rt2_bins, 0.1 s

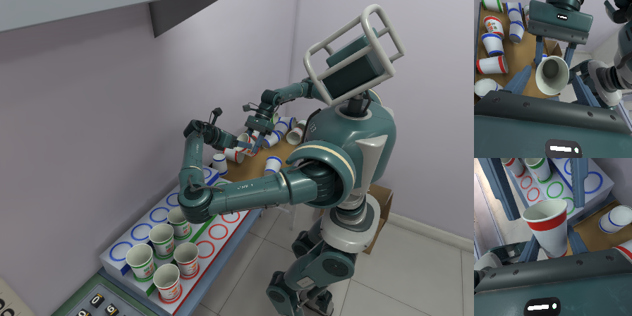R 368 -4 1056, 8 65 -76, 93 -32 -18, 51. L 388 30 1097, -40 -76 -51, -91 37 16, 82. Base. Camera -64 815 1703, 41 -69 -60, -86 -51 -1

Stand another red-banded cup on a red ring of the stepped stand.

0 128 128 128 128 128 128 140 127 126 127 128 128 128 122 128 128 128
